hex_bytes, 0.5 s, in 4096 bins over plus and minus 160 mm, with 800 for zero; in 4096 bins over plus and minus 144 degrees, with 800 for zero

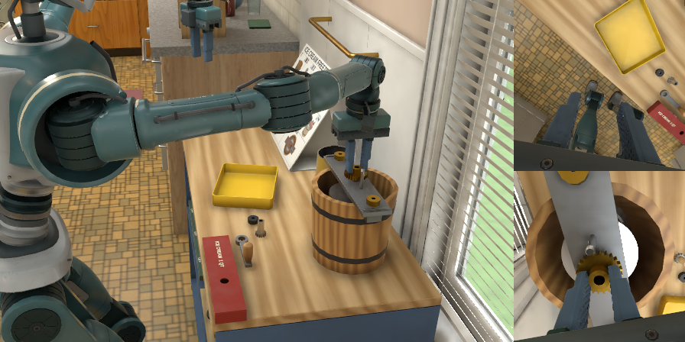R 218 560 1101, 0 100 0, -98 0 -20, 21. L -133 407 1406, 1 100 0, 63 0 -78, 40. Base. Camera 786, 0 46 89, 100 -1 0

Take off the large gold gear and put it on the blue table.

652AEA6E77FF7F9867FFF800800800800800800A25800800800
